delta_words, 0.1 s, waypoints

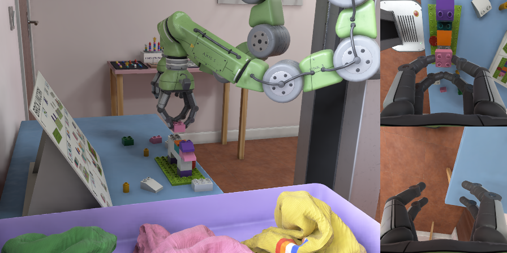R -72 361 1605, 0 100 0, -86 0 -50, 70, tips 18 -43 147, 18 44 147, -18 43 147, -18 -43 146. L -31 329 1129, 0 100 0, -95 0 -32, 25, tips 18 20 146, 18 -21 146, -18 -4 141, -18 5 141. Base. Camera 460, 1 29 96, 100 -3 0

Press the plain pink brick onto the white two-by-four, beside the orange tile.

R away 1 close 1t500500500i500500500r500500500 L down 4 tipaway 0 close 15t500470485i500543476m500524485r500476485 B500500500
